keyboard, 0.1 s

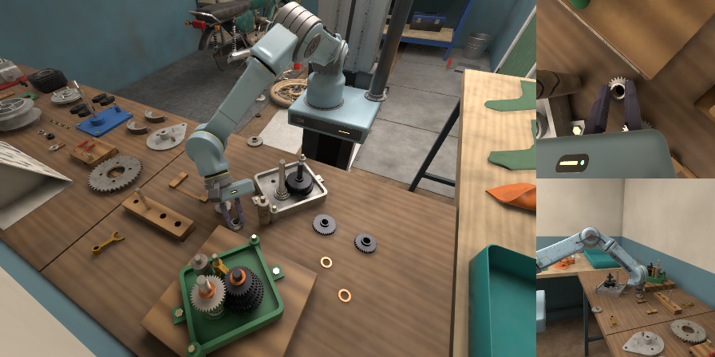R -108 514 350, 25 77 -59, -92 0 -39, 21. Base. Camera 538, -2 72 69, 100 3 0

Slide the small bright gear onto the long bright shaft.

> r7 x21
